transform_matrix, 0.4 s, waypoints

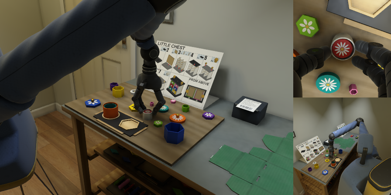R 648 -24 54, 0 1 -100, -68 73 0, 37, tips 0 -30 176, 15 30 178, -15 29 177. Base. Camera 300 -876 545, 33 84 -42, 93 -36 2
matrix: -0.735 -0.678 0.003 0.648 -0.678 0.735 0.008 -0.024 -0.008 0.004 -1.000 0.054; gripper: 0.037; thumb: 0.000 -0.030 0.176; index: 0.015 0.030 0.178; middle: -0.015 0.029 0.177
base: 0.000 0.000 0.000

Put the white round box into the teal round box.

matrix: -0.735 -0.678 0.003 0.646 -0.678 0.735 0.008 -0.022 -0.008 0.004 -1.000 0.068; gripper: 0.019; thumb: 0.000 -0.025 0.175; index: 0.015 0.025 0.177; middle: -0.015 0.026 0.177
base: 0.000 0.000 -0.001
